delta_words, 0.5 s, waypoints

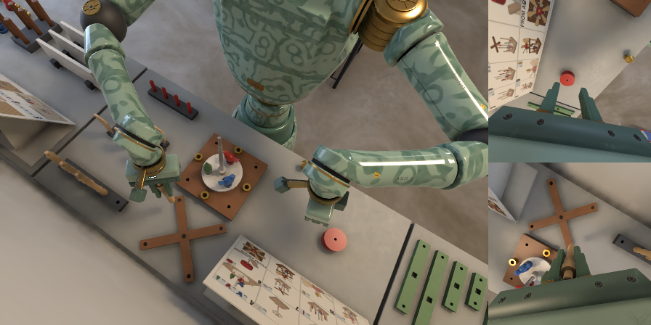R -174 658 199, 3 97 -23, -99 0 -15, 18. L 204 603 143, 20 98 -10, 36 2 93, 38. Base. Camera 832, 4 92 40, 100 -5 0

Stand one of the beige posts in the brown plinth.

R right 136 near 3 ccw 38 close 18 L right 0 B500500500
